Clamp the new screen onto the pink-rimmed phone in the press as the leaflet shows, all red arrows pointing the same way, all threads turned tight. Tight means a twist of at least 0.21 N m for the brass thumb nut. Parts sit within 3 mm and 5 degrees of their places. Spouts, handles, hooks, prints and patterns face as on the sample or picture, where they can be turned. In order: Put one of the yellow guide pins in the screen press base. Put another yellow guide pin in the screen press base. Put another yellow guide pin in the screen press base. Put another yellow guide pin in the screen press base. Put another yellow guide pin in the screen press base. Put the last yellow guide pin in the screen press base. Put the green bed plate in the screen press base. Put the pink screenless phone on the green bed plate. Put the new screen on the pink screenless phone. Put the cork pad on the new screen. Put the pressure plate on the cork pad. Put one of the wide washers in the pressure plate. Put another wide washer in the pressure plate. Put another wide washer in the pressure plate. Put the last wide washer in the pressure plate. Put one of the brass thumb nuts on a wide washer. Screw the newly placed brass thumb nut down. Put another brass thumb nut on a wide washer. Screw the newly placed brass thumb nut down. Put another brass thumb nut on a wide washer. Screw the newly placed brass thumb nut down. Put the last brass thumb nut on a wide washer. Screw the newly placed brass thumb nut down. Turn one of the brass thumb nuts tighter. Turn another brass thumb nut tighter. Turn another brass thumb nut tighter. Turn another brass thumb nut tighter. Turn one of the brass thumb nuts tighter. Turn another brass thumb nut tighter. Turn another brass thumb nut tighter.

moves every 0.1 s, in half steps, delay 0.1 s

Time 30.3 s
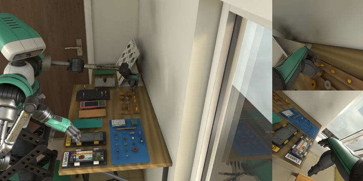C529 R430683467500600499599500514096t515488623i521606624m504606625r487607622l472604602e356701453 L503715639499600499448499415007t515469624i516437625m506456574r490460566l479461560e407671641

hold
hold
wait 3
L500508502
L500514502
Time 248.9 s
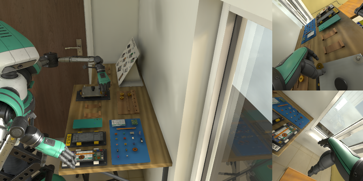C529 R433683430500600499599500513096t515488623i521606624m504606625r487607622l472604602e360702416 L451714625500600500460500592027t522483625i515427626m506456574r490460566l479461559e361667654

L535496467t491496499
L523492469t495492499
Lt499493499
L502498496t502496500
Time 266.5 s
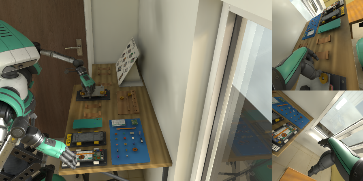C529 R434683430500600499599500513096t515488623i521606624m504606625r487607622l472604602e360701416 L426714614500600501432500573019t508476623i515428625m507457574r490460566l479461560e331650655

L465502529t507504501
L478502541t504509502
L504502544t500511502
L527502535t497511502
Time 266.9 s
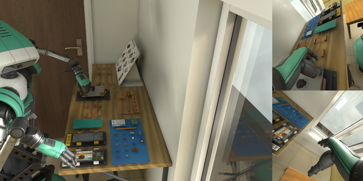C529 R433683429500600500599500513096t515488623i521606624m504606625r487607622l472604602e360701416 L419714617500600500432500573013t519471623i515428625m507457574r490460566l479461560e324646653

L545500516t493508501
L550500496t491502500
L545498484t492495499
L531494481t496490499
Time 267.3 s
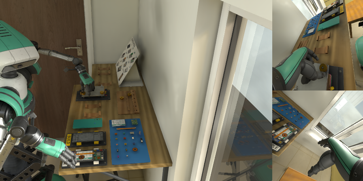C529 R433683430500600499599500513096t515488623i521606624m504606625r487607622l472604602e360701416 L425714622500600500431500573033t516490625i515428625m507457574r490460566l479461560e329650655

L515494487t499491499
Lt502495500
hold
hold
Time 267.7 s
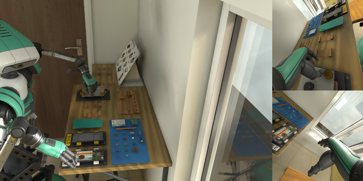C529 R433683430500600499599500513096t515488623i521606624m504606625r487607622l472604602e360701416 L429713618500600500432500573022t513479624i515428625m507457574r490460566l479461560e334652656

L502482502t501500500
L502462500500498500500t501498500i500502500
L512444500500492500500t501496499i501504499
L528436503500488500500t500499500i500502500
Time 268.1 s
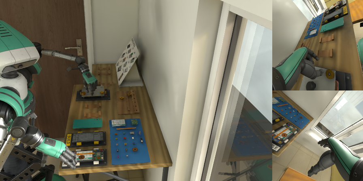C529 R434683430500600499599500513096t515488623i521606624m504606625r487607622l472604602e360701416 L429710619500600500431500573021t515478624i515428625m507457574r490460566l479461560e333652656

L558446508500482500500t500497500i500503500
L586466512498476500500t500501501i500499501
L602484512498474500500
L606492512500474500500i500499500
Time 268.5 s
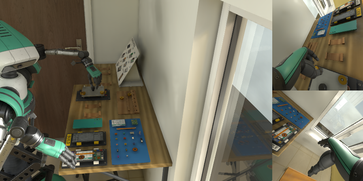C529 R433683430500600499599500513096t515488623i521606624m504606625r487607622l472604602e360701416 L440699620500600500423500563017t515475624i515431625m507457574r490460566l479461560e342656657

L605496514500474500500e591532488
L605500514500472498500
L603506514502472498500
L602518512502474498500
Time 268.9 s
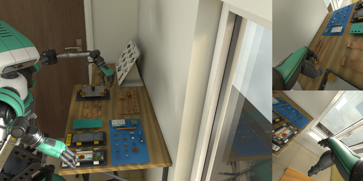C529 R433683430500600499599500513096t515488623i521606624m504606625r487607622l472604602e360702416 L462698623499600499412500547018t515477625i515430625m507457574r490460566l479461560e361663654

L592538512502476498500
L574558511502478498500
L542570508502486498500
L516570503500494498500
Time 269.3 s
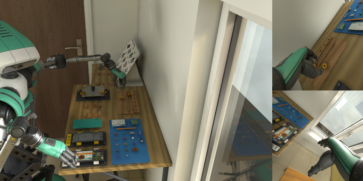C529 R434683430500600499599500513096t515488623i521606624m504606625r487607622l472604602e360702416 L481705625499600500405499531018t515477625i515430625m507457574r490460566l479461560e376668648

L502556502
L498536502
L498518500
hold
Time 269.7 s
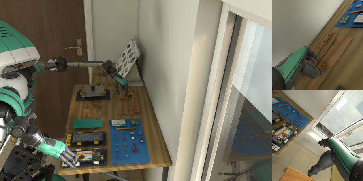C529 R433683430500600499599500513096t515488623i521606624m504606625r487607622l472604602e360702416 L483716625500600500404500529018t515477625i515430625m507457574r490460566l479461560e377672647

hold
hold
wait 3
L500508502
L502516504
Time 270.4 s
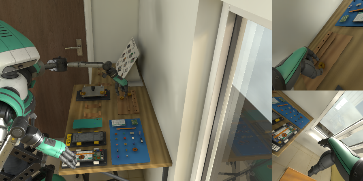C529 R433683430500600499599500513096t515488623i521606624m504606625r487607622l472604602e360702416 L483717625500600500404500529018t515477625i515430625m507457574r490460566l479461560e377672647

L502522502
L500522500
L498518500
L500512500
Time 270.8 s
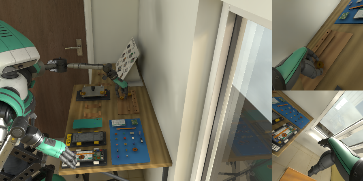C529 R434683430500600499599500513096t515488623i521606624m504606625r487607622l472604602e360702416 L483722626500600500404500529018t515477625i515430625m507457574r490460566l479461560e377674646

hold
hold
hold
Lt500493500i500505500
hold
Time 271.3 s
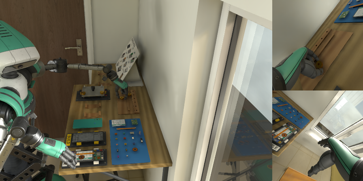C529 R434683430500600499599500513096t515488623i521606624m504606625r487607622l472604602e360702416 L483723626500600500404500529018t515477625i515430625m507457574r490460566l479461560e377674646

Lt500493500i500505500
Lt500498499i500501499
Lt500494498i500506498r500500499l500500499
Lt501490497i501510497m500500497r500500497l500500497
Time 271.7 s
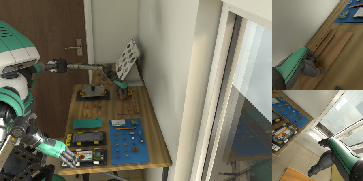C529 R433683430500600499599500513096t515488623i521606624m504606625r487607622l472604602e360702416 L483723626500600500404500529012t515472625i515433625m507457574r490460566l479461560e377674646

Lt501488497i501512497
Lm500500497r500500497
Lm500500497r500500497l501499498
Lm500500497l501499498
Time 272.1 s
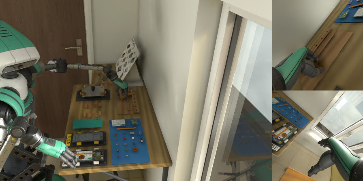C529 R433683430500600499599500513096t515488623i521606624m504606625r487607622l472604602e360702416 L483723626500600500404500529010t515471624i515435625m507457571r490460563l479460557e377674646

Lm500500497r500500497l501499498
Lm500500497r500500497l500500498
hold
L498488500m500500497r500499497l500500498
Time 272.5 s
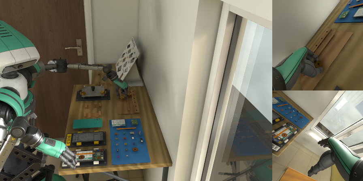C529 R434683430500600499599500513096t515488623i521606624m504606625r487607622l472604602e360702416 L483723626500600500404500529011t515471624i515435625m507456567r490460559l479459554e377674646

L498470500e500484504
L498444500500498500500e500476506
L498420500500494500500m500499498r500499499l500499499e502472506
L482410505500486500500
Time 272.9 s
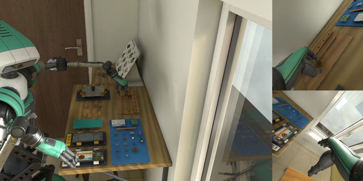C529 R434683430500600499599500513096t515488623i521606624m504606625r487607622l472604602e360701416 L483715626500600500404500528011t515471624i515435625m507456564r490459557l479459552e377671647

L455412514500476500500
L425432525500470500500r499499499
L405458530500468502500
L394480536500468502500
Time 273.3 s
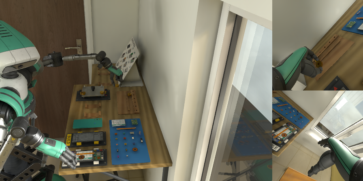C529 R434683430500600499599500513096t515488623i521606624m504606625r487607622l472604602e360702416 L472699630501600500401501510011t515471624i515435625m507455563r490458556l478458552e369665652

L392494536500470502500
L390500535500470502500
L390500535500468502500
L390500535498468502500
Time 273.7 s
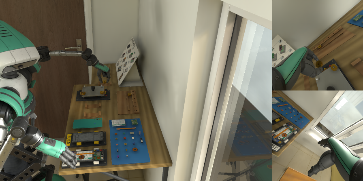C529 R434683430500600499599500513096t515488623i521606624m504606625r487607622l472604602e360702416 L450698637500600501401501488011t515471624i515435625m507455563r490458556l478458551e346658657

L390502535498468502500e385450481
L390506535500468502500e391452469
L392510536500468502500e394458462
L407522532500472502500
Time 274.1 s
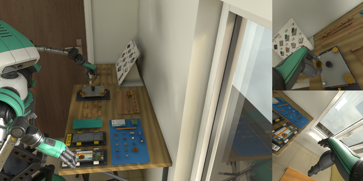C529 R433683430500600499599500513096t515488623i521606624m504606625r487607622l472604602e360702416 L427698645501600501406501465011t515471624i515435625m507455563r490458556l478458551e322647653

L431536523500480500500
L459548514498488502500
L484542505
L498528502
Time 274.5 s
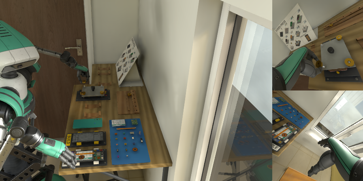C529 R433683430500600499599500513096t515488623i521606624m504606625r487607622l472604602e360701416 L415706649500600500412500453011t515471624i515435625m507455563r490458556l478458551e309641646

hold
hold
hold
hold
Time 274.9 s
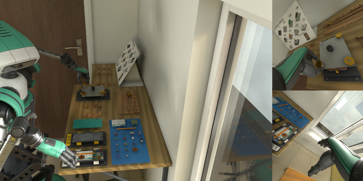C529 R433683430500600499599500513096t515488623i521606624m504606625r487607622l472604602e360701416 L415708649500600500412500453011t515471624i515435625m507455563r490458556l478458551e309641647

L500500500
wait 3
L498502500
L498506502
L500506502
L500506502
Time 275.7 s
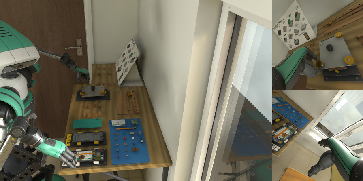C529 R433683430500600499599500513096t515488623i521606624m504606625r487607622l472604602e360701416 L414709650500600500412500453011t515471624i515435625m507455563r490458556l478458551e309641646

L500508500
L500510500
hold
hold
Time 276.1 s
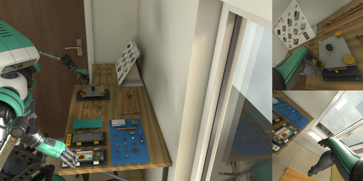C529 R433683430500600499599500513096t515488623i521606624m504606625r487607622l472604602e360701416 L415711650500600500412500453011t515471624i515435625m507455563r490458556l478458551e310641647

hold
hold
hold
L500502500
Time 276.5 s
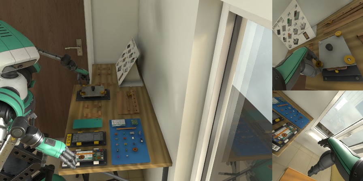C529 R433683430500600499599500513096t515488623i521606624m504606625r487607622l472604602e360701416 L415711650500600500412500453011t515471624i515435625m507455563r490458556l478458551e310641647

L500504500
L500506500
L500506500
L500506500
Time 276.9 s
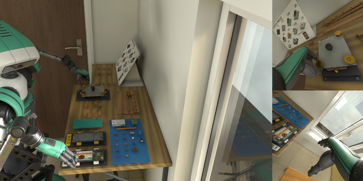C529 R433683430500600499599500513096t515488623i521606624m504606625r487607622l472604602e360701416 L415712650500600500412500453011t515471624i515435625m507455563r490458556l478458551e310641647

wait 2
L500500500t501491498i501508499
Lt500497499i500503499
Lt500501500i500499500
Lt500502500
Lt500502500i500498500
Lt500502500i500498500
Lt500506500i500495500m500500502r500501501l500501501
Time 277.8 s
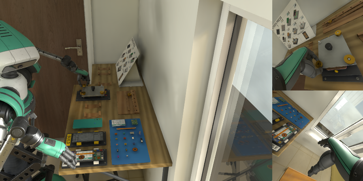C529 R433683430500600499599500513096t515488623i521606624m504606625r487607622l472604602e360701416 L415713650500600500412500453014t514473624i515432625m507455563r490458556l478458551e310641647

Lt501505500m500501506r501503503l501502503
Lm500502507r500502506l500501503
Lm499501507l501501505
Lm499500505r500500503
